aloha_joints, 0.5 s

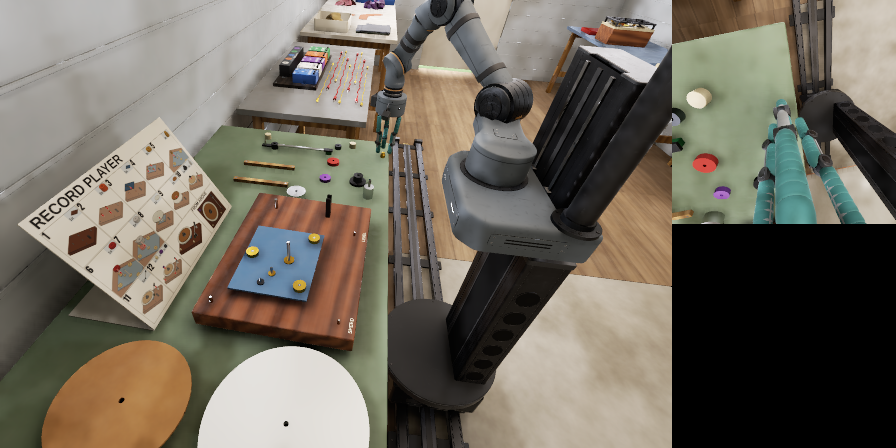R joints 98 -50 46 103 -9 37 0, 295 -435 40, 0 1 -100, -84 -54 0, 33. Torso joints 743. Base. Camera 370 729 651, 5 -75 -66, -99 -12 6
[1.706, -0.874, 0.797, 1.799, -0.158, 0.642, 0.003, 0.26, 0.743, 0.000, 0.000, 0.000]

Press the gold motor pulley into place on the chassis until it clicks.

[1.704, -0.871, 0.862, 1.792, -0.140, 0.575, 0.019, 0.00, 0.743, 0.000, 0.000, 0.000]
